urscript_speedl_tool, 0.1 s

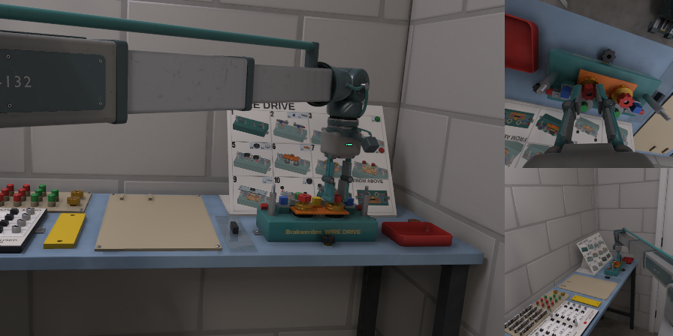R 192 245 1059, 0 100 0, -87 0 -49, 23. Base. Camera 331, 1 19 98, 100 -6 0

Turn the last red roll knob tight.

speedl(in_tool([0.000, 0.000, 0.000, 0.02, 0.04, 1.96]), a=5)
rq_move(255)
set_base([0.000, 0.000, 0.00])
